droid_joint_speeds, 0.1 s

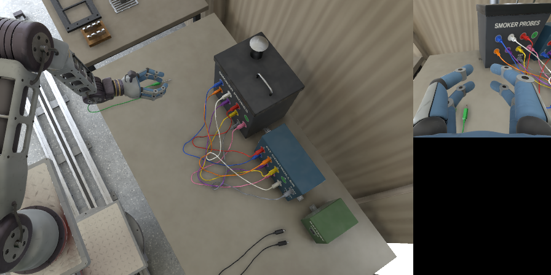R joints -53 66 107 64 -66 83, 654 353 174, 93 -14 -35, -15 -99 1, 30, tips 19 -23 147, 18 23 146, -18 23 146, -18 -23 147. Torso joints 615. Base. Camera 538 -224 1175, 16 29 -95, 88 -47 0

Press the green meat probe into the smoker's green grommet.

[-0.33, 0.19, -0.60, 0.55, 0.07, -0.45, 0.76, 0.000, 0.000, 0.000, 0.000, 0.000, 0.000, 0.000, 0.000, 0.000, 0.000, 0.000, 0.000, 0.000, 0.000, 0.000, 0.00]
